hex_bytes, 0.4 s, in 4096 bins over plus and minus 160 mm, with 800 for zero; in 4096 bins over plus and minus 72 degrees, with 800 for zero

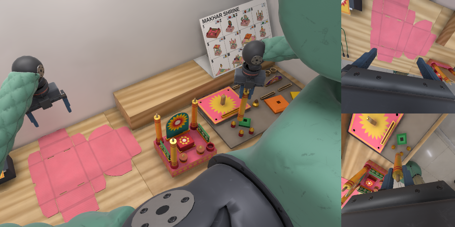R 274 795 811, 0 100 0, 98 0 -18, 24. L -453 725 662, 0 100 0, 83 0 56, 110. Base. Camera 1043, -3 74 67, 100 4 0

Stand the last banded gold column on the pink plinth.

42D5207CF800800800FE2800800800800800800000800800800
